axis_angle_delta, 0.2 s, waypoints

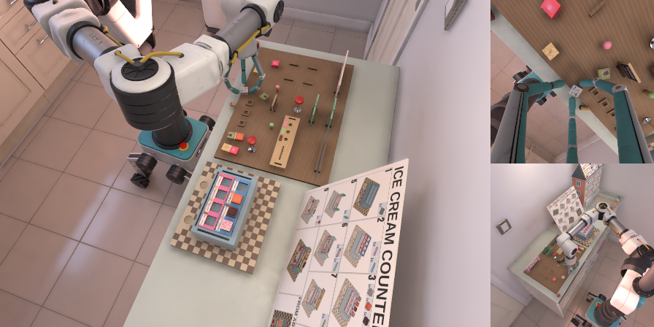R 405 -15 886, 0 -1 -100, 42 -91 0, 37, tips 0 -25 199, 21 12 200, -22 13 199. Base. Camera 695 -618 1615, -22 43 -88, 92 39 -4

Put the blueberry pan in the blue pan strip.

position: 0.0 0.0 0.0; gripper: 3.1; thumb: 0.0 0.5 0.0; index: -0.4 -0.3 0.0; middle: 0.4 -0.2 0.0
base: 0.0 0.0 0.0
